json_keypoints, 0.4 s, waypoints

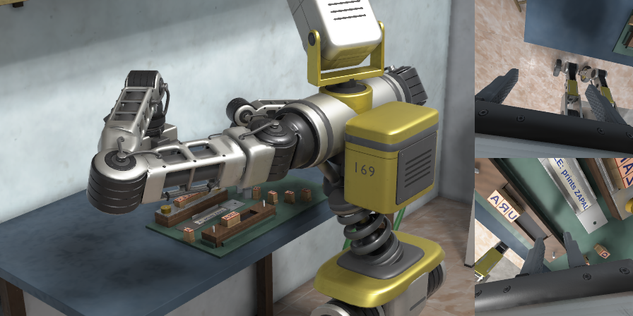R 426 -117 85, 1 0 -100, 92 -40 1, 32. L 287 295 272, 0 0 -100, 0 -100 0, 110. Base. Camera -811 1214 895, 64 -68 -37, -74 -68 -3
{"right": {"points": [425.5, -116.7, 204.6, 402.6, -106.9, 84.3, 450.0, -127.5, 84.8]}, "left": {"points": [286.7, 295.2, 392.0, 286.7, 230.1, 272.1, 286.7, 360.1, 272.0]}, "base": [0.0, 0.0, 0.000]}

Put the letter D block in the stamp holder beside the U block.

{"right": {"points": [468.3, -208.4, 200.7, 455.4, -186.3, 80.7, 481.3, -231.0, 80.8]}, "left": {"points": [286.9, 295.2, 391.7, 286.9, 230.2, 271.7, 286.9, 360.2, 271.7]}, "base": [-0.3, 0.0, 0.000]}
